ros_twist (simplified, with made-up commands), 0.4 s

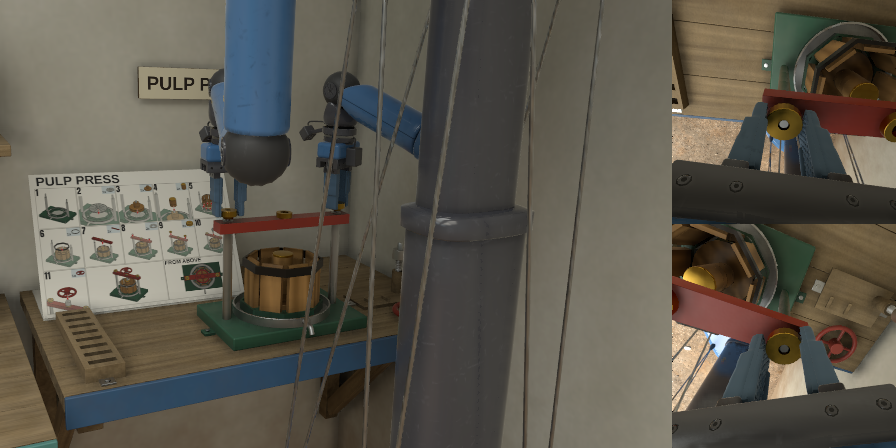R 386 -115 984, 0 0 -100, 48 -88 0, 32. L 393 121 983, 0 0 -100, -11 -99 0, 33. Base. Camera -804 650 1270, 82 -53 -23, -53 -85 5

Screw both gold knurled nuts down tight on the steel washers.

right_twist: {linear: {x: 0.000, y: 0.000, z: 0.000}, angular: {x: 0.00, y: 0.00, z: 0.00}}
right_gripper: {position: 0.048}
left_twist: {linear: {x: 0.000, y: 0.000, z: 0.000}, angular: {x: 0.00, y: 0.00, z: 0.00}}
left_gripper: {position: 0.048}
cmd_vel: {linear: {x: 0.000, y: 0.000}, angular: {z: 0.000}}
